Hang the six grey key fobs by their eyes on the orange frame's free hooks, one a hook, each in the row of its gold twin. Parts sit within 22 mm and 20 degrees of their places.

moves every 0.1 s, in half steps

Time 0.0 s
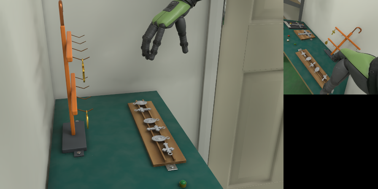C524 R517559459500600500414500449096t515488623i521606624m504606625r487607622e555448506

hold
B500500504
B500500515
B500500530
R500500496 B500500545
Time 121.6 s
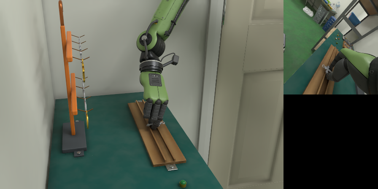C524 R506604440483598495522499402004t515533625i516560626m507543574r490540566e545500488

Rt501505500i501495500
Rt501506500i501495500
R500500500t501503499i501497499
Rt501510497i501491497m500500498r500500498
Rt502516494i503485494m500500497r500500497
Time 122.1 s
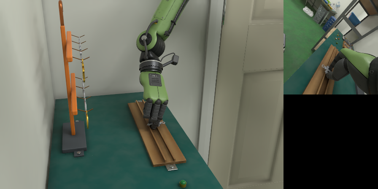C524 R506604440483598495522499402001t515534625i516558626m507543574r490540566e545500488

Rt502518493i503483493
Ri503483493m500500497r500500497
Rt501511497i501488496m500500497r500500497
Rt501508498i500492497m500500497
R500498500m500500497r500500497
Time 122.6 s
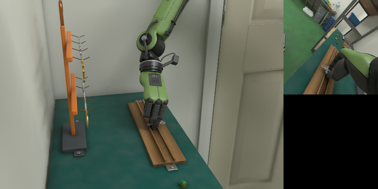C524 R506604440483598495522499402000t514535625i516557626m507543569r490540561e545500488

R500494500499498497500m500500497
R498484499497496492500t502509497m500500497r500501497
R497476501497494487500
R497470501496492487500m500501497r500501498
R497468501496492487500
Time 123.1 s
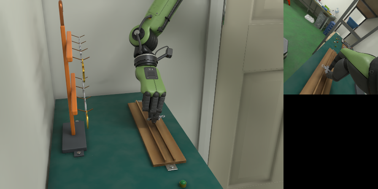C524 R506598440493599492526494404001t515535624i516557625m507544565r490541558e544498486

R500476500498494490500
R502490501500498496500t501509498r500501499
hold
hold
hold
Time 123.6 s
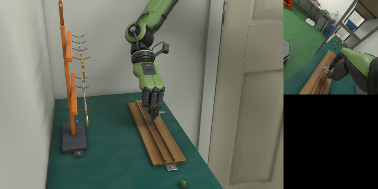C524 R506596440496600491528493404001t515535625i516557625m507545564r490542557e543497485

hold
R501500498
hold
hold
hold
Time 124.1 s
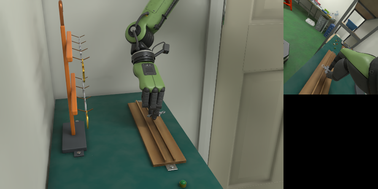C524 R506596440496600491528493404001t515535625i516557625m507545564r490542557e543497485

hold
hold
hold
hold
hold
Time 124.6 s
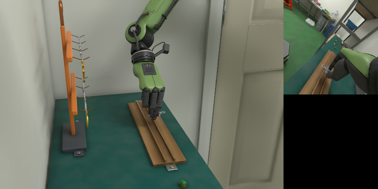C524 R506596440496600491528493404001t515535625i516557625m507545564r490542557e543497485

hold
hold
hold
hold
hold
